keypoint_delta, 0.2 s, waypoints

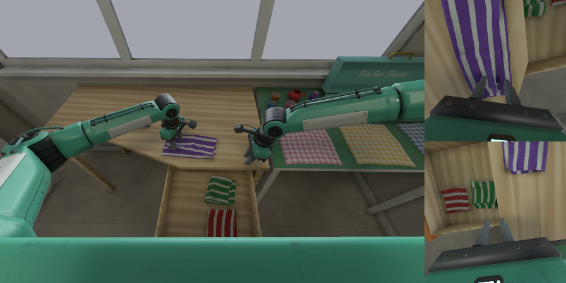R 137 563 352, -23 97 1, 0 -1 100, 23. L -158 605 462, 0 100 0, -43 0 -90, 40. Base. Head 0 52. Camera 1394, 0 79 61, 100 0 0

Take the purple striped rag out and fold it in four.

R498500500502501499502501499 L506507500508500497492500503 B500500500 E499500
